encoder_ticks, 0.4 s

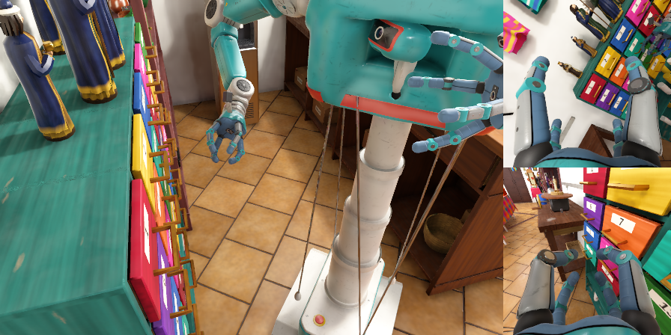R joints -35 66 -24 133 103 25 72, 303 -330 69, 92 31 -23, 7 -73 -68, 39, tips 0 -26 123, 27 0 123, 0 26 123, -26 0 123. L joints 33 48 -23 139 -110 38 -96, 370 61 347, 34 -94 -7, -93 -32 -20, 126, tips 0 73 123, 73 0 123, 0 -73 123, -73 0 123. Torso joints 632. Camera 832 52 572, -66 -38 -65, -48 88 -3
1651,2803,1777,3562,3223,2329,2866,39,0,-26,123,27,0,123,0,26,123,-26,0,123,2422,2592,1787,3627,794,2475,960,126,0,73,123,73,0,123,0,-73,123,-73,0,123,632

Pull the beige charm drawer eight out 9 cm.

1618,2666,1744,3546,3222,2472,2771,40,0,-27,124,27,0,123,0,27,123,-27,0,123,2423,2592,1787,3627,794,2475,960,126,0,73,123,73,0,123,0,-73,123,-73,0,123,631
